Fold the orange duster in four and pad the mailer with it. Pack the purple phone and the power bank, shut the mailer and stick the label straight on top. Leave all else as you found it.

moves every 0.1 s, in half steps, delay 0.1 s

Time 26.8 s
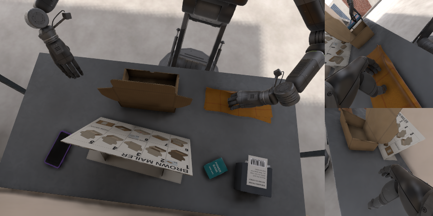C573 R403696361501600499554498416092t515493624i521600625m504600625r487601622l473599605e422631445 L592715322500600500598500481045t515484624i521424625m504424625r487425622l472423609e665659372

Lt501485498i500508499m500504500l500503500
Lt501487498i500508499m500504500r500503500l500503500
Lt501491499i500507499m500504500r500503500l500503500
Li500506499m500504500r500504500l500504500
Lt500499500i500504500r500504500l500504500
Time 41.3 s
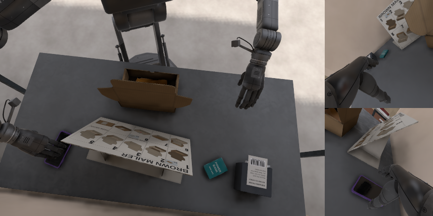C573 R391696271502600500593498463092t515493624i521600625m504600625r487601622l473599605e357631351 L581686322494597475523526594096t515512623i521394624m504394626r487393622l472395602e604647434

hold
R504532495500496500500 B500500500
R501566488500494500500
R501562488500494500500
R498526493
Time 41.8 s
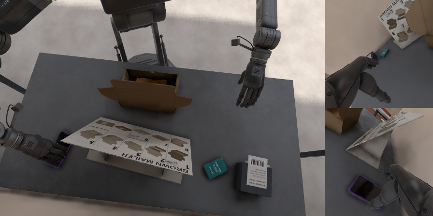C573 R392704270502600500594498466092t515493624i521600625m504600625r487601622l473599605e362637348 L582686323494597475522526594096t515512623i521394624m504394626r487393622l472395602e604647434

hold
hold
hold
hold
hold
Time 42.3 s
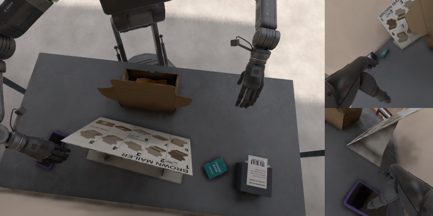C573 R391706269502600499594498467092t515493624i521600625m504600625r487601622l473599605e362637347 L581686323494597475522526594096t515512623i521394624m504394626r487393622l472395602e604647434

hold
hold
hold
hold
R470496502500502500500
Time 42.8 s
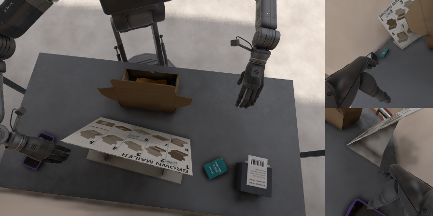C573 R391706269502600499594498467092t515493624i521600625m504600625r487601622l473599605e362637347 L581686322494597475522526594096t515512623i521394624m504394626r487393622l472395602e604647434

R438496505500506500500
R419498508
R425498508500506500500
R453498505
R483498501
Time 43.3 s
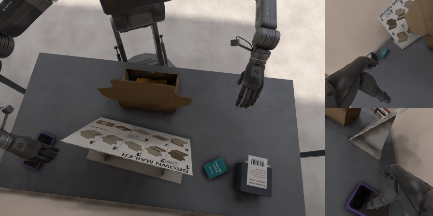C573 R377706270502600499593498463092t515493624i521600625m504600625r487601622l473599605e361636349 L581686323494597475522526594096t515512623i521394624m504394626r487393622l472395602e604647434

hold
hold
hold
R485506500
R471514500
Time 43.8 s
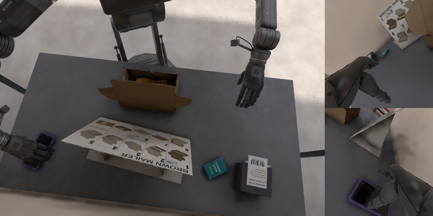C573 R375706270501600499593498463092t515493624i521600625m504600625r487601622l473599605e361637348 L581686323494597475522526594096t515512623i521394624m504394626r487393622l472395602e604647434

R465518498
R470520498
R480522498
R493524502
R499526502
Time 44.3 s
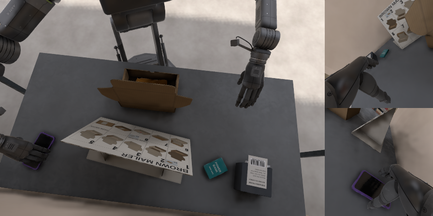C573 R368711269502600499593498463092t515493624i521600625m504600625r487601622l473599605e366640344 L581686322494597475522526594096t515512623i521394624m504394626r487393622l472395602e604647434

R500524500
R500516500
hold
hold
Rt500503500i500497500m500497500r500498500l499497501
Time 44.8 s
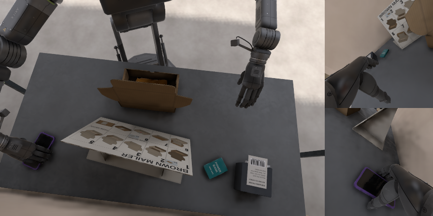C573 R368715270502600499593498463092t515493624i521600625m504600625r487601622l473599605e369642342 L581686323494597475522526594096t515512623i521394624m504394626r487393622l472395602e604647434

Rt500509500i500492500m500492500r500493500l500492503
Rt500512500i500489500m500488500r500489500l500489503
Rt500512500i500489500m500488500r500489500l500495502
Rt500505501i500499500m500499500r500494500l499502499
Rt500514501i499496501m501500500
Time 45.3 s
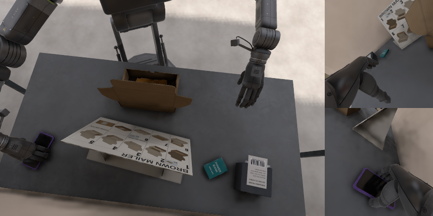C573 R368715270501600500593499463072t515502624i521588626m504589625r487589622l473586610e369642342 L581686323494597475522526594096t515512623i521394624m504394626r487393622l472395602e604647434

Rt501526500i499491501m500498500
Rt501529498i499488500m500495500r500497500
Rt501529497i500485499m500493499r501496500l499503499
Rl499501499
Ri500484499m500492499r501495500
Rl499501499
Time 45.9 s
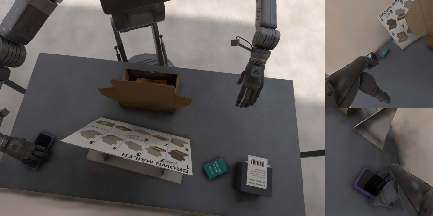C573 R367715270501600500593499462069t515505625i521588626m504589625r488589622l473585610e369642342 L581686323494597475522526594096t515512623i521394624m504394626r487393622l472395602e604647434

Rt501529497m500493500
hold
R504492499
R504476501
R502460501
R500452500498502499500
R502460501e478476512
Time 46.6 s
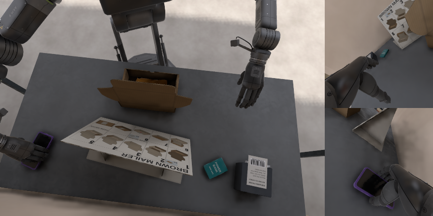C573 R368712269501600500593499463068t515505625i521588626m504589625r488589622l473584611e366640344 L581686322494597475522526594096t515512623i521394624m504394626r487393622l472395602e604647434

R501476502
hold
hold
R500496500
hold
hold
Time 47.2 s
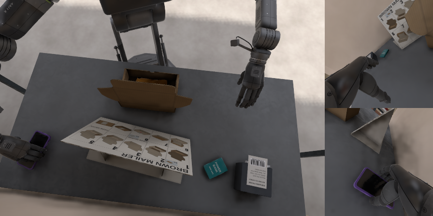C573 R368707269501600499592498462068t515505625i521588626m504589625r488589622l473584611e363637346 L581686322494597475522526594096t515512623i521394624m504394626r487393622l472395602e604647434

B499503493
B498509481
B497515468
B496521456
B494526445
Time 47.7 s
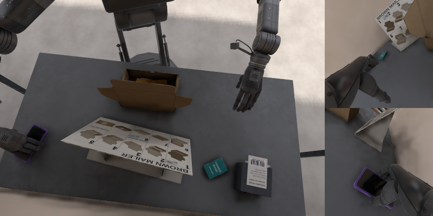C573 R360707282501600499589498454068t515505625i521588626m504589625r488589622l473584611e362637359 L577686316492597475531526592096t515512623i521394624m504394626r487393622l472395602e611647425

B494530437
B494533430
B494535427
B493535426
B494534427
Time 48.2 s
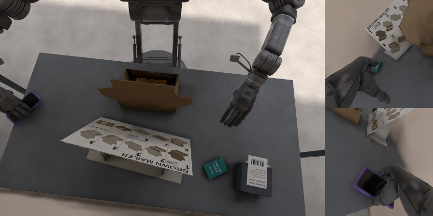C573 R347707320501600499575498434068t515505625i521588626m504589625r488589622l473584611e366637390 L567686302486597478551526582096t515512623i521394624m504394626r487393622l472395602e622647403

B494533430
B494530437
B495526444
B496521454
B497515467
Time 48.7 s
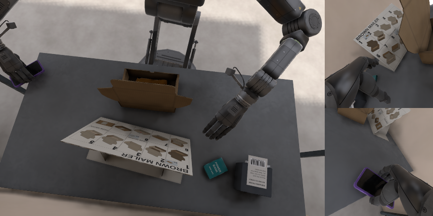C573 R343706363500600498556498417068t515505625i521588626m504589625r488589622l473584611e381637429 L551686289481597482571526566096t515512623i521394624m504394626r487393622l472395602e631647369

Rt500528496r499496500 B498509480
hold
hold
hold
hold
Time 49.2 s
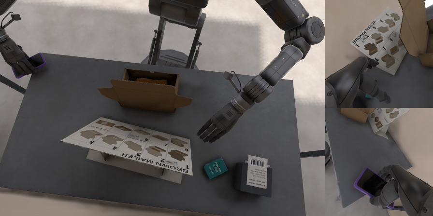C573 R343707369501600498553498415068t515506624i521589626m504589625r487589622l473585610e384637434 L548686288481597483573526563096t515512623i521394624m504394626r487393622l472395602e631647365

hold
R509494497
R539488480503504501500
R574484463504508501500
R600480454506508500500
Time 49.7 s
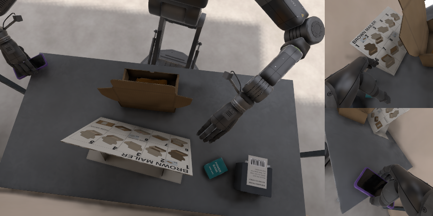C573 R350706365500600500551500414068t515506624i521589626m504589625r487589622l473585610e383635439 L548686288481597483573526563096t515512623i521394624m504394626r487393622l472395602e631647365

R610478452506510500500t499528497m501493499l500502499
R617476452504510499500
R619476458502512499500
R620478462501512497500e495478510
R619478464501512497500e496484501
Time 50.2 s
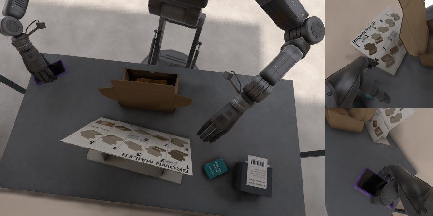C573 R379701355500600504543504410068t514506624i521589626m505589625r487589622l474583611e382630445 L548686288481597483573526564096t515512623i521394624m504394626r487393622l472395602e631647365

R622476467499512498500
R622476472499514498500
R625478475497514499500
R624478479497514499500
R625480481495516498500
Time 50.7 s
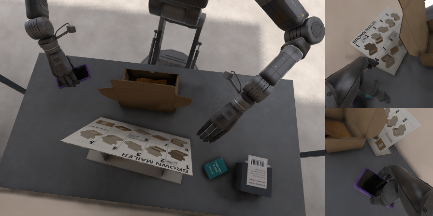C573 R410696348501600503533503405068t514506624i521589626m505589625r487589622l474583611e382631443 L548686288480597483573526563096t515512623i521394624m504394626r487393622l472395602e631647365

R620480485496516499500
R622482486496516499500
R625484488496518499500
R623486488496520499500
R623486488496520501500
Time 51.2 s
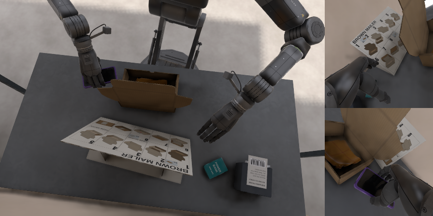C573 R441693345502600499518499402068t514506624i521589626m505589625r487589622l474583611e386642431 L548686288480597483573526564096t515512623i521394624m504394626r487393622l472395602e631647365

R621490489496520501500
R624494490498520501500e565572401
R623498488500522500500e582570395
R624502486501522502500e597566391
R623508482501524502500e613562399
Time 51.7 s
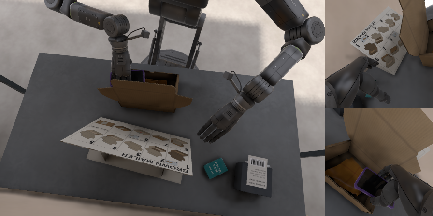C573 R469692343501600498501498400068t514506624i521589626m505589625r487589622l473584611e398656412 L548686288481597483573526564096t515512623i521394624m504394626r487393622l472395602e631647365

R618514479501524502500e620552409
R586512484500518500500t501528497m499493499r501495500
R540504494
hold
hold
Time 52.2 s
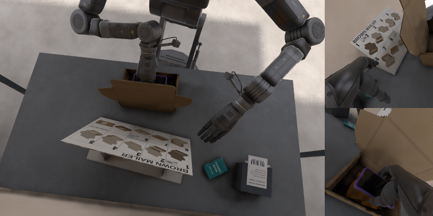C573 R490694339499600498487498401068t515506624i521589626m504589625r487589622l473584611e422667394 L548686288480597483573526564096t515512623i521394624m504394626r487393622l472395602e631647365

hold
hold
R501520502
R499544504
R498562505
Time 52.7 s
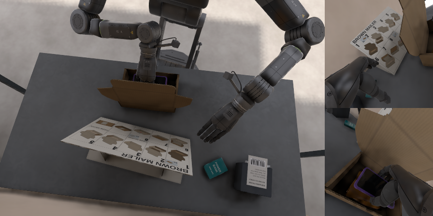C573 R490699339500600498487498401068t515506624i521589626m504589625r487589622l473584611e422669396 L548686288480597483573526564096t515512623i521394624m504394626r487393622l472395602e631647365

R497562503
R499556503e502512516
R498540501500500500500
R500528500
R498522501m501493499r500496500l499504499
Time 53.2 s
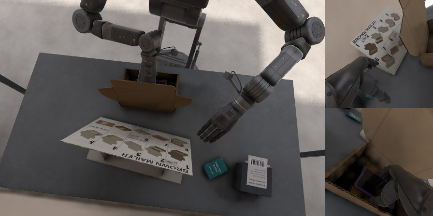C573 R489711340500600498487498401068t515506624i521589626m504589625r487589622l473584611e421672400 L548686288480597483573526563096t515512623i521394624m504394626r487393622l472395602e631647365

R499512503t501520499i500489500m501496500r500498500l499505498
Rt500505501i500499500m500501500r500502500l499508498
Rt500495500i500505500m500504500r500505500l500508497
Rt500494500i500505500m500505500r500505500
Rt500494499i500505499m500504500l499506498
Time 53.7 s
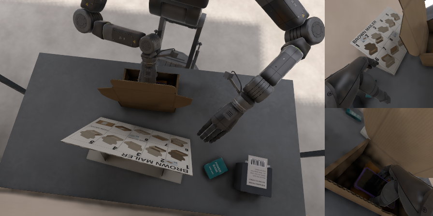C573 R489713340500600498487498401076t515502625i521593626m504593625r487594622l473591609e422673401 L548686288480597483573526564096t515512623i521394624m504394626r487393622l472395602e631647365

Rt500497500i500502500m500502500l499505498
hold
Ri500499500m500499500
hold
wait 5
R498480501 L503508478497506492500
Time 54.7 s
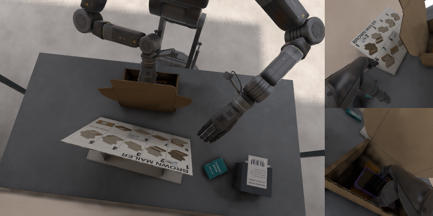C573 R489713340500600498487498401080t515499625i521594625m504594625r487595622l473593608e422673401 L548686288480597483573526564096t515512623i521394624m504394626r487393622l472395602e631647365

R499458503 L509520452493510486500
R498430501 L510526437491512480500
R496416501t500501499i500496500m500497500r500498500l500497501e495474468 L510528437491512480500
R492416503502488499500t500507500i500490500m500491500r500492500l500491502 L510528439491512480500
R484430503504476499500t500511500i500487500m500488500r500489500l500487501 L511528441490512482500
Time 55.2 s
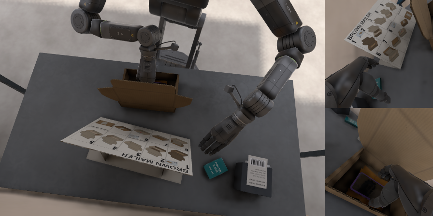C573 R489699340500600498488498401077t515500624i521592625m504592625r487594622l473590609e421670397 L551692275492597479581519555096t515512623i521394624m504394626r487393622l472395602e624651359

R472452506506460498500t500512500i500487500m500488500r500489500 L512528443490512482500
R463470509505448496500t500511500i500487500m500488500r500488500l499495498 L512528443491512482500
R460480512505440496500t500510500i500488500m500488500r500488500l499494499 L511528441491512480500
R458484513502440495500t500510500i500495500m500495500r500489500l500496500 L511530441489512481500
R459486515500438494500t500509500i500497500m500495500r500494500l500495500 L512532443489512481500
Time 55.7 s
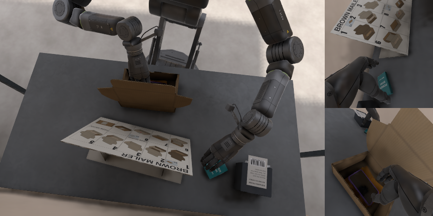C573 R482690342501600503529502404040t515517625i521571625m504573625r487575622l472575609e407659400 L555700259505596472589509545096t515512623i521394624m504394626r487393622l472395602e614653350

R459486515498440494500t500502500i500498500m500498500r500497500 L512530449491510482500
R457488517495440493500t501510498i500492499m500495499 L506518468493508487500
R458490519493440492500t500502500i500499500m500499500
R456490520488440491500t501511498i500496499m500497499 L500496500
R459492521488442491500t499497501i500503501m500501501
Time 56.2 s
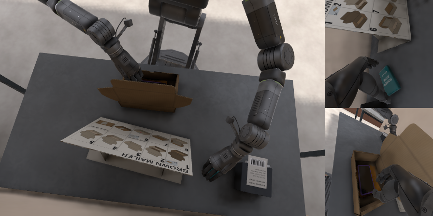C573 R470687345507600500577495436025t516528624i521567625m504569625r487570622l472572609e392645413 L557705250513593467592501538096t515512623i521394624m504394626r487393622l472395602e605654344

R456494520487442492500
R460494518487446492500
R473494514491464493500t500498500
R490498508497484497500i500501500
hold
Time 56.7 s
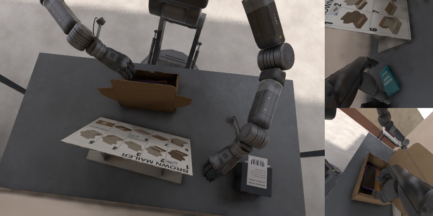C573 R463686348513599495594486468029t515525624i521569626m504570626r487570622l472572609e389643419 L557705250513593466592501539096t515512623i521394624m504394626r487393622l472395602e605654344

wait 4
R501498504
L501496502
hold
hold
L499496503
hold
L501506502
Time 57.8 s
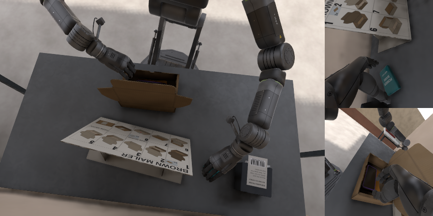C573 R463686349513599495594486468030t515525624i521569626m504570626r487570622l472572609e389643419 L557705250513593466592502539096t515512623i521394624m504394626r487393622l472395602e605654344

L500522500500498500500
L498532501
L499530503
L501528502
L501526502
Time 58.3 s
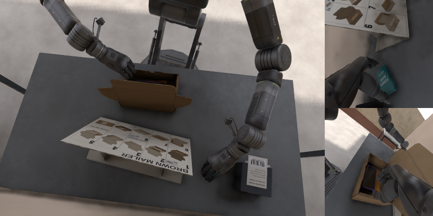C573 R463686349513599495594486468030t515525624i521569626m504570626r487570622l472572609e389643419 L557711250513593467592501539096t515512623i521394624m504394626r487393622l472395602e603656344

L499520503
L499508503
hold
hold
Lt500491501i500505501m500506499r500505500l500504502
Li500511501m500511499r500511500l501508504
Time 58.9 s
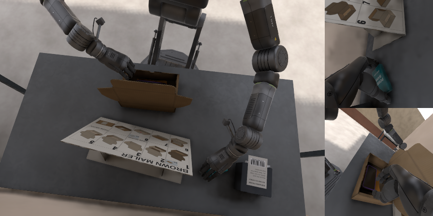C573 R463686349513599495594486468030t515525624i521569626m504570626r487570622l472572609e389643419 L557715250513593467592501539096t515512623i521394624m504394626r487393622l472395602e601657344

Lt500492501i500509501m500512500r500511500l501508504
Lt500500501i500503500m500506500r500504500
Lt500492502i500502501m500501501r500504500l500504502
Lt501478501i499507501m500503500
Lt502467500i499513501m500506500
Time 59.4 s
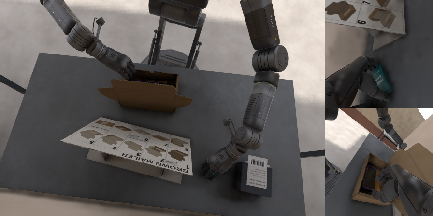C573 R463686349513599495594486468030t515525624i521569626m504570626r487570622l472572609e389643419 L557715250513593467592501539088t515505625i521402626m504402625r487405622l472405607e601657344

Lt501468499i499517502m500510500
Lt500471499i500519502m500512500r500501500
hold
hold
L499476503
L498454507
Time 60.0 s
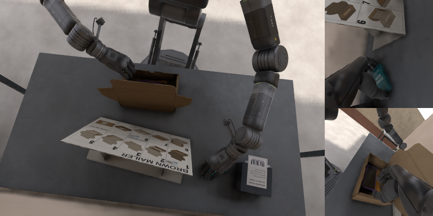C573 R463686349513599495594486468030t515525624i521569626m504570626r487570622l472572609e389643419 L557715250513593467592501539084t515501625i521401625m504401625r487408622l472406608e602657344

L494434525
L489432553
L483432578
L479438597
L475442604
